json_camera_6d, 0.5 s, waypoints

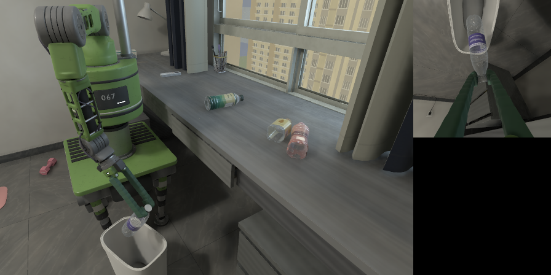R -243 279 981, 52 82 25, 37 -48 80, 29. Camera 1279, -1 -87 -49
{"arm": {"position": [-0.243, 0.279, 0.981], "rotation": [-0.773, 0.319, 0.548, 0.367, -0.479, 0.797], "gripper": 0.029}}

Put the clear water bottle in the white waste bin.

{"arm": {"position": [-0.269, 0.449, 1.083], "rotation": [-0.774, 0.220, 0.593, 0.466, -0.435, 0.770], "gripper": 0.000}}
